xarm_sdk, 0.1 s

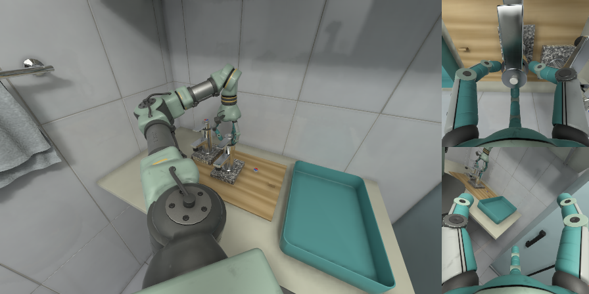R 301 -285 405, 34 94 -7, 94 -33 7, 142, tips 0 -82 147, 71 41 147, -71 41 147. L 259 645 206, 2 -4 -100, -96 29 -3, 55, tips 0 34 146, 30 -18 146, -31 -19 147. Base. Head 72 35. Camera 42 92 577, 25 77 -58, 95 -31 0
right.set_servo_cartesian([300.8, -285.0, 405.4, 136.6, -84.5, 113.8])
right.set_gripper_position(850)
right.move_thumb(0.0, -81.8, 146.7)
right.move_index(70.7, 40.8, 146.7)
right.move_middle(-70.7, 40.8, 146.7)
left.set_servo_cartesian([258.6, 644.7, 206.1, -178.2, -1.8, -106.8])
left.set_gripper_position(326)
left.move_thumb(0.0, 34.2, 146.3)
left.move_index(30.3, -18.1, 146.1)
left.move_middle(-31.1, -18.9, 146.6)
base.move(0.0, 0.0, 0.0)
head.move(72.1, 35.2)

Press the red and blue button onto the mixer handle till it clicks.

right.set_servo_cartesian([301.0, -284.9, 405.3, 136.4, -84.4, 114.0])
left.set_servo_cartesian([259.0, 644.5, 209.4, -178.2, -1.8, -106.8])
left.set_gripper_position(332)
left.move_thumb(0.0, 35.5, 146.6)
left.move_index(30.9, -18.2, 146.1)
left.move_middle(-30.8, -17.7, 146.8)
base.move(0.2, -0.1, 0.0)
